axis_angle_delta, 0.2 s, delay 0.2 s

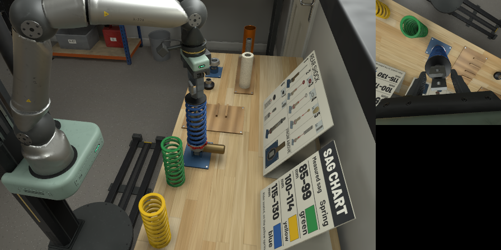R 534 149 302, 2 1 -100, -51 86 0, 54. Camera 667 -542 800, -17 72 -68, 98 19 -4

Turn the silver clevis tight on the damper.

position: -0.2 0.0 -0.1; rotation: -0.02 0.02 1.00 48.7
